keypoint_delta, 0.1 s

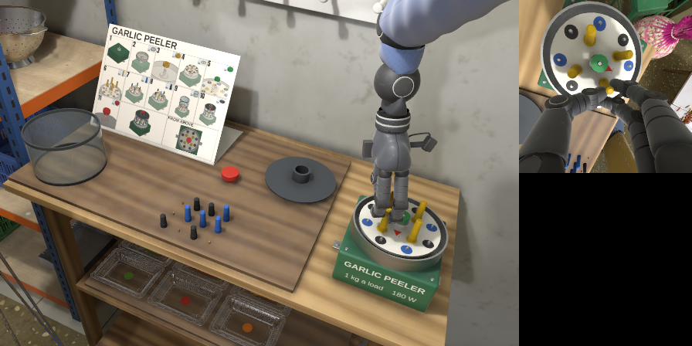R 290 583 627, 11 97 -20, -2 -20 -98, 0, tips 0 -8 173, 15 15 178, -15 -2 172. Camera 752, 4 63 78, 100 -7 0

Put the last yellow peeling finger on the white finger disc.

R502500498498501501498501501t500533478i500464482m500481488
